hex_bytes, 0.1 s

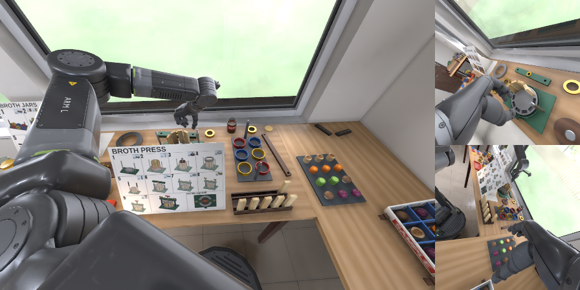R 562 300 144, 0 100 0, -80 0 60, 96, tips 15 -12 123, 21 106 124, 4 106 125, -13 107 122, -28 104 102. L -124 452 520, 0 100 0, 88 1 -48, 24, tips 15 -27 124, 23 -67 126, 6 -66 125, -10 -40 67, -21 -39 60. Base. Head 27 48. Camera 685, 0 75 67, 100 0 0

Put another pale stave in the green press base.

8008008008008008000008008008008008008008008008008008008008008008008609537D98047FE8B3BF1800800800800800800800800800800800800800800800800800800800800
